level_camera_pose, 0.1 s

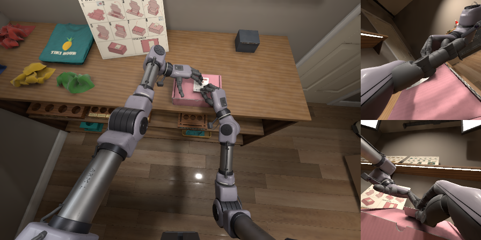R 109 566 374, -54 46 71, 8 -81 58, 0, tips 15 39 124, 21 50 125, 5 51 123, -11 47 121, -28 49 109. L 55 602 431, 43 90 -6, -90 42 -9, 59, tips 122 -26 45, 25 -98 125, 5 -102 124, -15 -99 121, -38 -96 106. Base. Head 0 69. Camera 1526, 0 93 36, 100 0 0
R527641343446546571508419558000t500500500i500500500m500500500r500500500l500500500 L514650358543590494410542491059t500500500i500500500m500500500r500500500l500500500 B500500500 E500500

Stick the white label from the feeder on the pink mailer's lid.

R527641343446546571507419558000t500501500i500499500r500499499 L514652357541591493409540491044i500501500m500507501r500501501
